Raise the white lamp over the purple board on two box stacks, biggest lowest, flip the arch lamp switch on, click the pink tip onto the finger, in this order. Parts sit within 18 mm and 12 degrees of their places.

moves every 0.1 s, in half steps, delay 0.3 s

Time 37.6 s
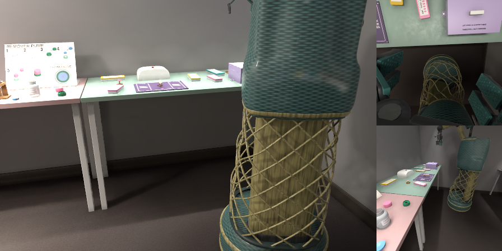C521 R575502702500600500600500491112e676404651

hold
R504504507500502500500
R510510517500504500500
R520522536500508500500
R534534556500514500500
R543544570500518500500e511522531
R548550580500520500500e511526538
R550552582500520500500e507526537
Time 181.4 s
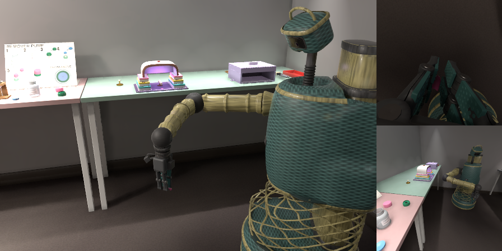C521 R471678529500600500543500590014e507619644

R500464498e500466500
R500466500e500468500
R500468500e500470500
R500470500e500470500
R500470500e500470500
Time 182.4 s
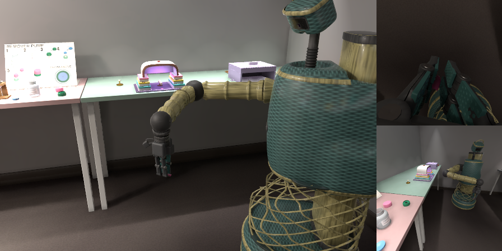C521 R471661529500600500543500590014e506601644

R500470500e500468500
R500468500e500468500
R500466500e500468500
R500466500e500468500
R502468500e500468500
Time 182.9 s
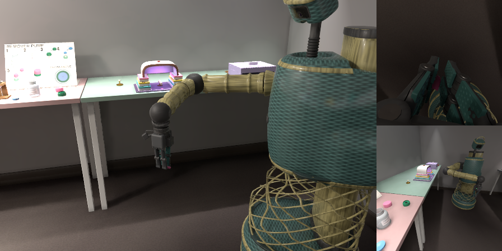C521 R471650529500600500543500590014e507592644

R502468499e500468500
R500468498e500468500
R500470500e500468500
R500468500e500468500
R500468500e500470500
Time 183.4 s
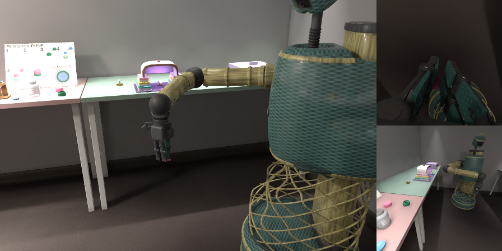C521 R471641529500600500543500590014e507583644

R500470500e500472500
R500476500e502474500
R500484500e500478498
R500490500
hold
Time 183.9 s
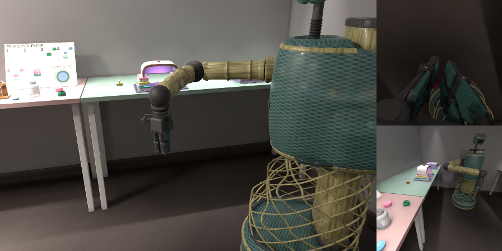C521 R471633529500600500543500590014e507575644

hold
hold
hold
hold
hold
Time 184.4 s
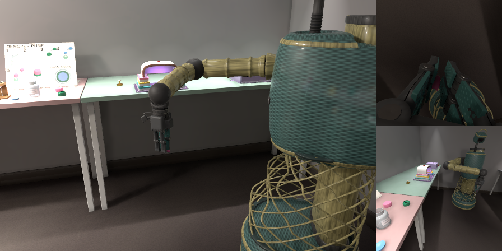C521 R471631529500600500543500590014e507572644

R500492498e500492500
R500480500e500480500
R500468500e500468500
R500460500e500460500
R500452500e500454500
R500442500e500448500
R502446499e500450500
